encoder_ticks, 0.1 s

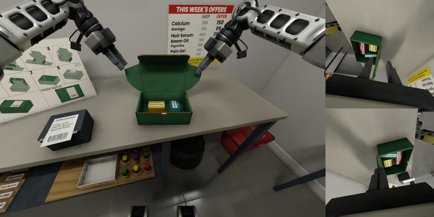R joints 102 32 -90 58 -56 87 -62, 567 -148 177, 0 53 -85, -100 -1 0, 2. L joints 101 33 -79 56 -63 94 -60, 565 164 204, 0 -53 -85, 100 0 0, 36. Torso joints 305. Base. Head 0 42. Camera 123 0 365, 74 0 -67, 0 -100 0
3212,2416,1029,2709,1406,3033,1343,2,3192,2418,1144,2680,1336,3114,1360,36,305,0,0,2048,2050,2527

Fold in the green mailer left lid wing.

3211,2417,1030,2709,1407,3034,1342,0,3166,2419,1140,2715,1327,3074,1379,36,305,0,0,2048,2050,2527
